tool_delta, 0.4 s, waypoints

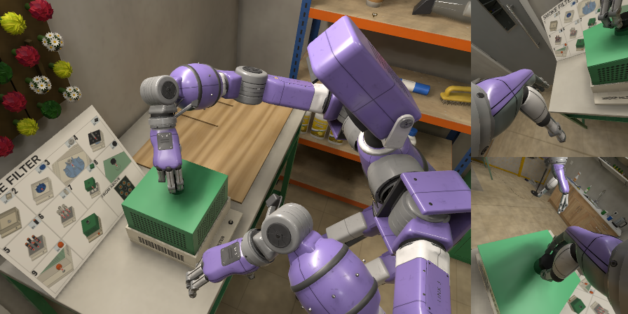R -128 670 566, 0 100 0, 16 0 -99, 35, tips 14 22 125, 24 72 125, 6 71 126, -10 40 66. L -3 680 314, 0 100 0, 99 0 12, 96, tips 15 12 123, 21 -106 124, 4 -106 125, -13 -107 122. Base. Camera 882, 3 72 70, 100 -4 0

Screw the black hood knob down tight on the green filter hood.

R500499501501500572483t502514497i499494499m500493498r500500497 B500500500
